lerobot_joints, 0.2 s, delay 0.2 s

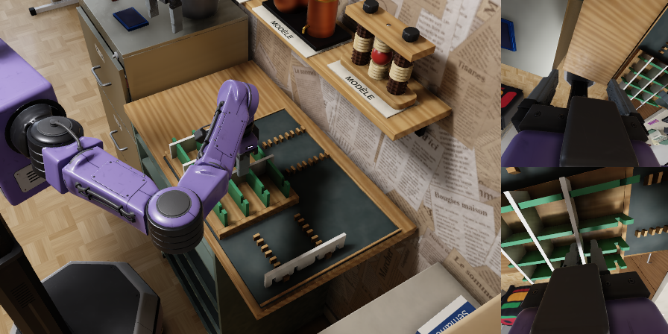R joints 79 84 100 118 -57 -108 82, 424 -368 111, 0 0 -100, -23 -97 0, 24. L joints 141 2 40 74 2 -91 65, 537 41 284, 0 0 -100, 0 -100 0, 94. Torso joints 777. Base. Camera -134 -987 1019, 47 49 -74, 72 -69 0
{"right_j1.pos": 78.7, "right_j2.pos": 83.9, "right_j3.pos": 99.5, "right_j4.pos": 118.1, "right_j5.pos": -57.3, "right_j6.pos": -108.0, "right_j7.pos": 82.1, "right_grip.pos": 26, "left_j1.pos": 141.3, "left_j2.pos": 1.8, "left_j3.pos": 39.6, "left_j4.pos": 74.1, "left_j5.pos": 1.6, "left_j6.pos": -91.1, "left_j7.pos": 65.4, "left_grip.pos": 100, "t1.pos": 777.0, "forward.pos": 0.0, "left.pos": 0.0, "turn_left.pos": 0.0}

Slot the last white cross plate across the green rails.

{"right_j1.pos": 80.4, "right_j2.pos": 93.6, "right_j3.pos": 98.3, "right_j4.pos": 110.9, "right_j5.pos": -55.6, "right_j6.pos": -107.4, "right_j7.pos": 65.0, "right_grip.pos": 26, "left_j1.pos": 141.3, "left_j2.pos": 1.8, "left_j3.pos": 39.6, "left_j4.pos": 74.1, "left_j5.pos": 1.6, "left_j6.pos": -91.1, "left_j7.pos": 65.4, "left_grip.pos": 100, "t1.pos": 777.0, "forward.pos": -0.2, "left.pos": 0.0, "turn_left.pos": 0.0}
